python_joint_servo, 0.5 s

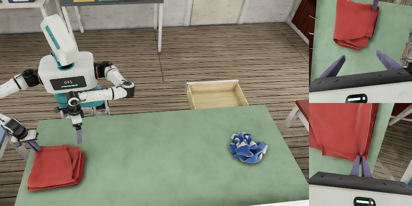R joints 88 61 -90 113 93 -83 54, 418 -244 859, 1 13 -99, -3 -99 -13, 9. L joints 103 25 -80 99 99 -93 2, 449 34 1011, 13 -15 -98, -96 -28 -8, 126. Torso joints 300. Base. Camera 1254 326 2125, -65 13 -75, 18 98 1
right.servo_j([1.539, 1.069, -1.563, 1.981, 1.624, -1.448, 0.939])
right.gripper.move(0.009)
left.servo_j([1.798, 0.428, -1.401, 1.728, 1.731, -1.619, 0.041])
left.gripper.move(0.126)
torso.move(0.300)
base.move(0.000, 0.000, 0.000)

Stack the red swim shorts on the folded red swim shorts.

right.servo_j([1.536, 1.066, -1.573, 1.985, 1.598, -1.460, 0.958])
right.gripper.move(0.007)
